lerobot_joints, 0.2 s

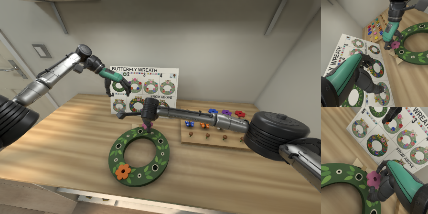R joints 81 14 -86 94 40 -77 71, 513 91 58, -1 0 -100, 98 21 -1, 29, tips 16 17 107, 17 77 107, 6 45 63, -10 43 56, -22 42 51. L joints 88 37 -60 50 103 -91 -69, 620 251 178, 0 0 -100, -14 99 0, 78, tips 15 0 124, 21 -93 125, 4 -93 125, -12 -93 122, -27 -91 108. Torso joints 239. Base. Head 3 32. Camera 148 5 482, 78 4 -63, 5 -100 -1
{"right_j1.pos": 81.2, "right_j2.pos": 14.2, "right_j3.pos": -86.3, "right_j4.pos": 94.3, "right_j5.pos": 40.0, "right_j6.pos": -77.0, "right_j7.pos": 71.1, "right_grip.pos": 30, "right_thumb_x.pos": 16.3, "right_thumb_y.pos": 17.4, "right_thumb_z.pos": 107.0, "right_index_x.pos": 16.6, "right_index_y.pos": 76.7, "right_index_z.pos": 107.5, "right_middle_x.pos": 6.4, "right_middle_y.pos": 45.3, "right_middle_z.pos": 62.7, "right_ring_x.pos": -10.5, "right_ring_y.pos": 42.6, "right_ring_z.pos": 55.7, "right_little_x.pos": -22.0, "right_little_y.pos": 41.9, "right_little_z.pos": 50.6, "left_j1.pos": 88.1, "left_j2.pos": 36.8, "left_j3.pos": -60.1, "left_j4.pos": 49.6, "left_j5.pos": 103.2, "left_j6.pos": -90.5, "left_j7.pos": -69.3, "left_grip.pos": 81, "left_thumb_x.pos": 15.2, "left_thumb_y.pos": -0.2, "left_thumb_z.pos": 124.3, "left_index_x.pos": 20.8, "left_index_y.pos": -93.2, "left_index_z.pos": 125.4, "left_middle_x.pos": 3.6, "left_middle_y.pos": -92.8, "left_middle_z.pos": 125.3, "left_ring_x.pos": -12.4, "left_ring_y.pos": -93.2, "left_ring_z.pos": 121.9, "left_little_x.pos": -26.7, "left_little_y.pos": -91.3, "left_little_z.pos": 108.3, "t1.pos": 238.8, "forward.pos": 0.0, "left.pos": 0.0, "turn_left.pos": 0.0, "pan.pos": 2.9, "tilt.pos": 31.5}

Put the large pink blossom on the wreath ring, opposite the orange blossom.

{"right_j1.pos": 80.1, "right_j2.pos": 7.6, "right_j3.pos": -87.6, "right_j4.pos": 89.5, "right_j5.pos": 37.6, "right_j6.pos": -78.5, "right_j7.pos": 75.1, "right_grip.pos": 14, "right_thumb_x.pos": 16.6, "right_thumb_y.pos": 23.1, "right_thumb_z.pos": 105.7, "right_index_x.pos": 17.4, "right_index_y.pos": 70.8, "right_index_z.pos": 105.9, "right_middle_x.pos": 6.4, "right_middle_y.pos": 44.6, "right_middle_z.pos": 62.6, "right_ring_x.pos": -10.7, "right_ring_y.pos": 42.9, "right_ring_z.pos": 55.4, "right_little_x.pos": -21.3, "right_little_y.pos": 41.1, "right_little_z.pos": 51.2, "left_j1.pos": 88.2, "left_j2.pos": 36.8, "left_j3.pos": -60.1, "left_j4.pos": 49.7, "left_j5.pos": 103.2, "left_j6.pos": -90.5, "left_j7.pos": -69.1, "left_grip.pos": 81, "left_thumb_x.pos": 15.2, "left_thumb_y.pos": 0.2, "left_thumb_z.pos": 124.4, "left_index_x.pos": 20.7, "left_index_y.pos": -93.2, "left_index_z.pos": 125.0, "left_middle_x.pos": 3.7, "left_middle_y.pos": -92.8, "left_middle_z.pos": 125.2, "left_ring_x.pos": -12.4, "left_ring_y.pos": -93.4, "left_ring_z.pos": 121.9, "left_little_x.pos": -27.4, "left_little_y.pos": -94.7, "left_little_z.pos": 106.6, "t1.pos": 237.9, "forward.pos": -0.1, "left.pos": 0.1, "turn_left.pos": 0.0, "pan.pos": 2.9, "tilt.pos": 31.5}
